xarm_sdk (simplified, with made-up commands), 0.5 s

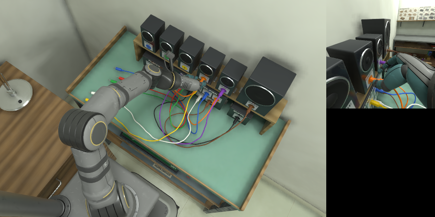R 576 2 200, 73 -6 -68, -3 -100 5, 10, tips 11 25 104, 13 58 105, 6 37 56. Base. Camera 111 -148 1062, 32 21 -92, 56 -83 0
arm.set_servo_cartesian([576.2, 1.8, 200.3, 175.8, -46.7, 1.4])
arm.set_gripper_position(109)
arm.move_thumb(10.6, 24.9, 103.8)
arm.move_index(12.9, 58.2, 105.4)
arm.move_middle(5.8, 37.4, 56.0)
base.move(0.0, 0.0, 0.0)

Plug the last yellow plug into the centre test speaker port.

arm.set_servo_cartesian([508.7, 79.3, 212.9, 178.6, -46.9, 21.9])
arm.set_gripper_position(142)
arm.move_thumb(12.4, 21.6, 104.1)
arm.move_index(12.7, 57.8, 105.5)
arm.move_middle(5.1, 36.2, 62.1)
base.move(0.1, 0.0, 0.0)
